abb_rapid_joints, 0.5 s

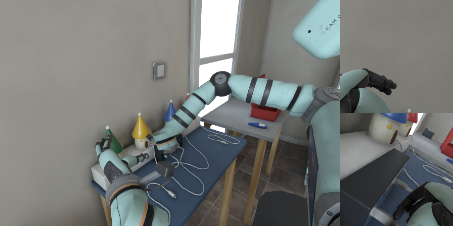R joints 111 24 -126 76 -116 92 -32, 581 -151 34, 33 -4 -94, -13 -99 0, 4, tips 14 26 90, 15 48 91, 5 37 53. L joints 19 45 3 139 49 -47 96, 477 171 300, 44 -87 -22, -86 -33 -40, 81, tips 13 10 103, 18 -89 104, 3 -89 105. Torso joints 209. Base. Camera 191 399 533, 53 -76 -39, -83 -56 -3
T_ROB_R: MoveAbsJ [111.2,23.6,-125.9,76.3,-115.5,92.3,-31.6], vmax, fine, tool0;
T_ROB_R: g_MoveTo 3.8;
T_ROB_R: Set_thumb [14.1,26.5,90.0];
T_ROB_R: Set_index [15.4,48.3,91.3];
T_ROB_R: Set_middle [5.3,37.3,52.8];
T_ROB_L: MoveAbsJ [19.3,44.8,2.5,139.3,48.6,-47.0,96.5], vmax, fine, tool0;
T_ROB_L: g_MoveTo 80.6;
T_ROB_L: Set_thumb [12.7,10.3,103.3];
T_ROB_L: Set_index [17.8,-89.0,104.3];
T_ROB_L: Set_middle [3.4,-89.5,105.3];
Set_torso [208.7];
Set_base [0.0,0.0,0.0];

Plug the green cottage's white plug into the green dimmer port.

T_ROB_R: MoveAbsJ [114.3,25.6,-125.4,83.3,-115.5,93.5,-28.6], vmax, fine, tool0;
T_ROB_R: g_MoveTo 2.0;
T_ROB_R: Set_thumb [14.1,28.5,90.0];
T_ROB_R: Set_index [15.5,49.3,91.2];
T_ROB_R: Set_middle [5.2,36.9,59.7];
T_ROB_L: MoveAbsJ [19.4,44.8,2.5,139.2,48.6,-47.0,96.5], vmax, fine, tool0;
Set_base [0.0,-0.2,0.0];
